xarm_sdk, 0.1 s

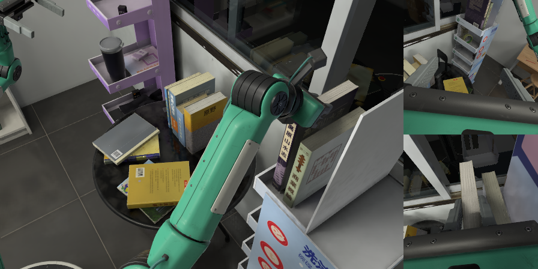R 863 -347 618, 84 0 -54, 0 -100 0, 28. L 494 252 634, 52 -78 -34, -82 -57 6, 110. Camera 373 -647 1118, 37 55 -75, 83 -56 -1
right.set_servo_cartesian([863.1, -347.4, 617.7, 179.5, -57.6, 0.3])
right.set_gripper_position(213)
left.set_servo_cartesian([494.0, 251.8, 634.2, 170.3, -69.8, -45.8])
left.set_gripper_position(850)

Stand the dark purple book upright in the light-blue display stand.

right.set_servo_cartesian([862.6, -347.2, 618.1, 179.5, -58.2, 0.4])
right.set_gripper_position(2)
left.set_servo_cartesian([493.3, 251.7, 634.5, 170.5, -69.8, -46.0])
